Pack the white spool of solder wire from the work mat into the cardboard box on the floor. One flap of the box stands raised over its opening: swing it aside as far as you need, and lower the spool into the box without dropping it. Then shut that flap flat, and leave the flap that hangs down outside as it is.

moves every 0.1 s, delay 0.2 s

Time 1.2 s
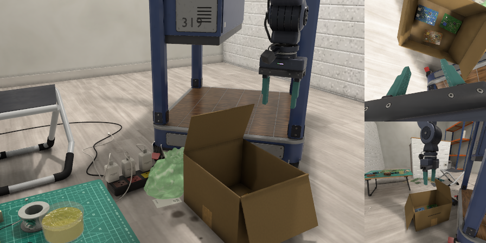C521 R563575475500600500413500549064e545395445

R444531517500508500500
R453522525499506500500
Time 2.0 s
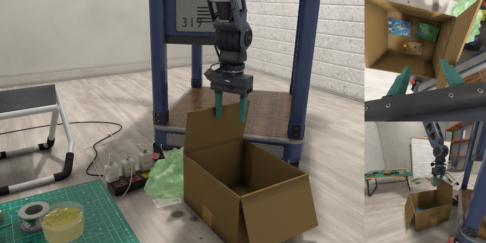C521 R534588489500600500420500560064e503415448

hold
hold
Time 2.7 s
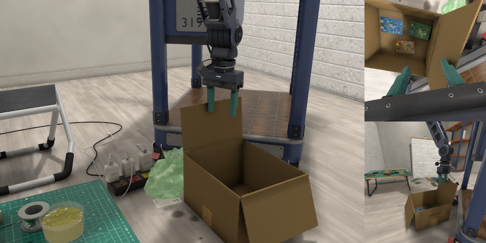C521 R530587497500600500420500560064e495417450

R474490469500498500500
R468489461500496500500
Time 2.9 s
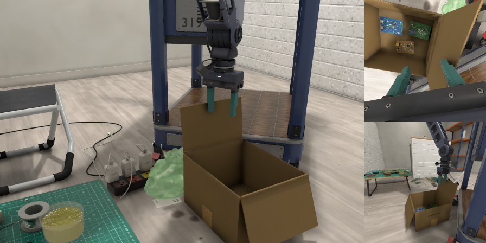C521 R529587496500600500420500560064e495417450

R465490457500490500500
R464491455500484500500
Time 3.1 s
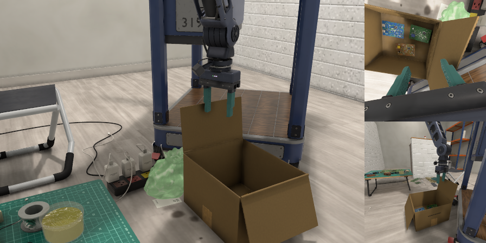C521 R526585492500600500420500559064e494413450

R462492451500479500500
R459491447499478500500
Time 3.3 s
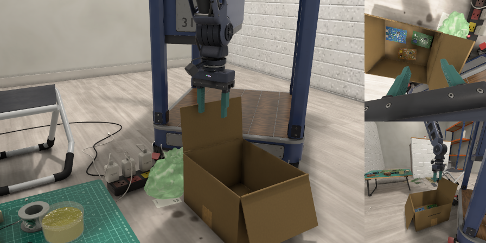C521 R521584485500600500417500556064e493408449

R456492444499477500500
R454491442499477500500
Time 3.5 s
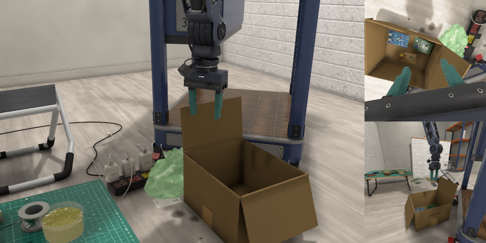C521 R515583478500600499412500547064e494404449

R454492442499477500500
R454491442499477500500
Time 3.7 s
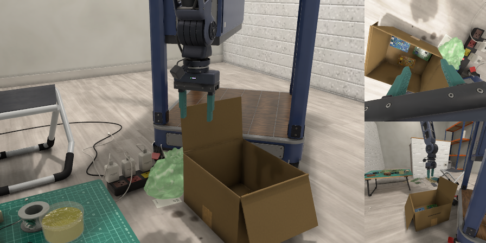C521 R508581469500600499406501535064e494400448

R454491442499477500500
R454491442499477501500
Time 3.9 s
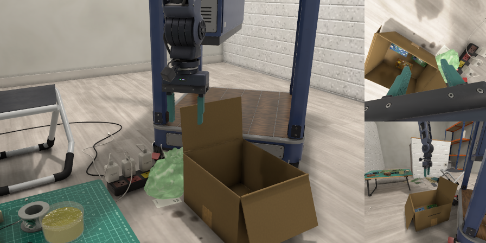C521 R501580459501600499403501523064e493397449

R454491442499477501500
R455491442499477500500
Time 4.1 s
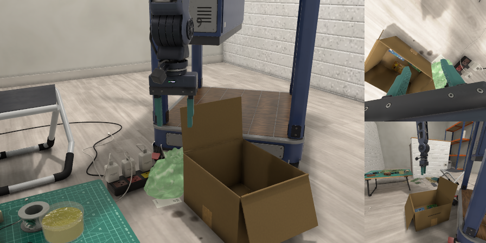C521 R494579450501600498401501510064e490395449

R454491442499478500500
R454492442499478500500
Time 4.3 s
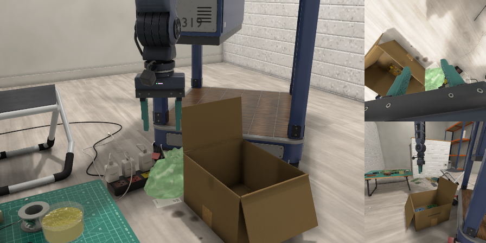C521 R487577440501600498400501497064e487394450

R453492442499478500500
R454491442499477500500
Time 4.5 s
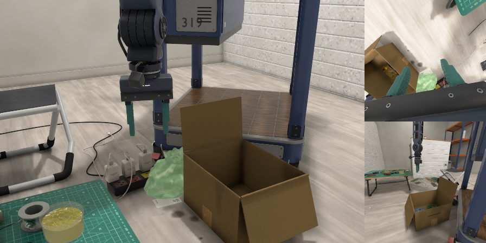C521 R478576429502600498402501482064e480394453

R453491442499477500500
R454491442499477500500
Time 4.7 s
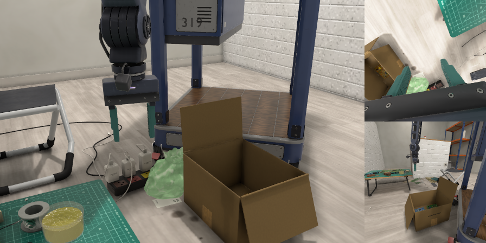C521 R473575421502600498404501473064e477395454

R454492442499477500500e474526515
R455491443499478500500e478530514
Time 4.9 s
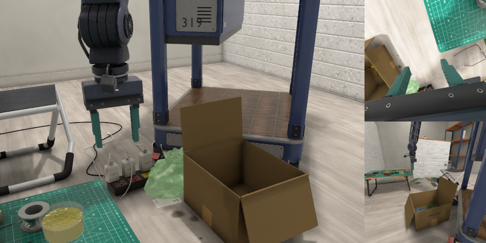C521 R466573412502600498408501460064e471397457

R460493450499478500500
R464495455498480500500
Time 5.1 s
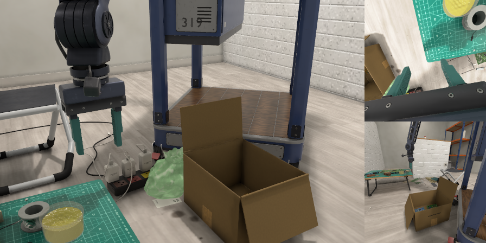C521 R458572402503600498414501449064e466401459

R466499457499485501500
R465503457499492501500
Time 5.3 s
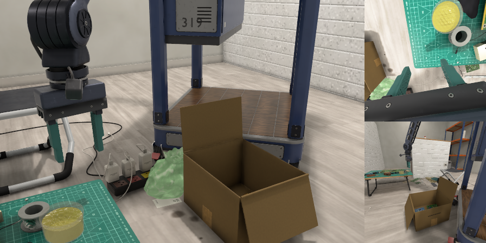C521 R452571393503600498421501439064e463407461

R469505461
R475506469
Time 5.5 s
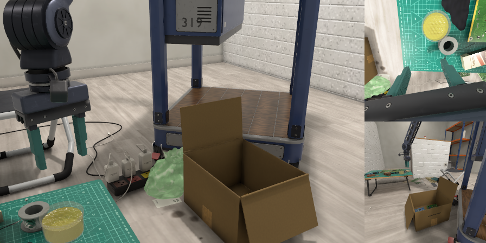C521 R446571386504600497428501431064e461413463

R484505481499500500500
R492503490
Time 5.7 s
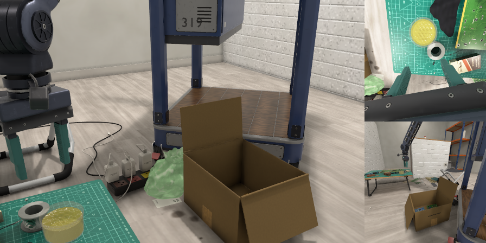C521 R441571380503600498430501429064e462422464

hold
hold
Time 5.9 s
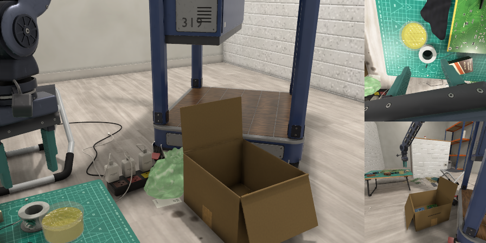C521 R438572376503600498430501429064e464429465

hold
hold
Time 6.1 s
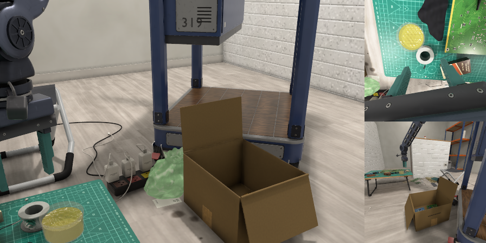C521 R437572375503600497430500429064e464430465

R502509498
R503518497
R505525497
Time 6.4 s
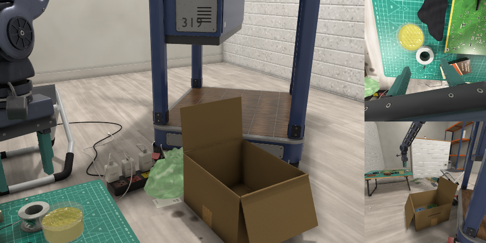C521 R437573375503600497430500429064e464431465

R504526497
R503525498
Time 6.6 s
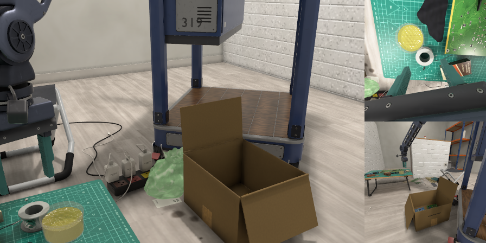C521 R438575374503600497430500429064e465434466

R502523499
R501521499
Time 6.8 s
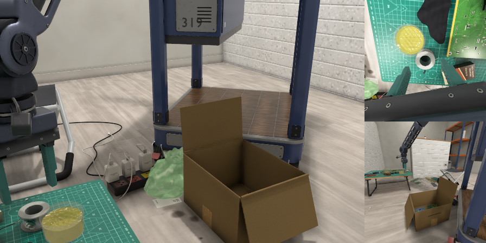C521 R438579374503600497430500429064e468440466

R500519500
R500514500
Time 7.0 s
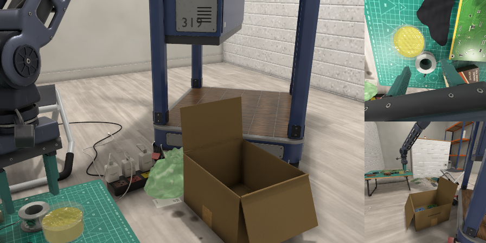C521 R439583373503600497430500429064e471447468

hold
hold
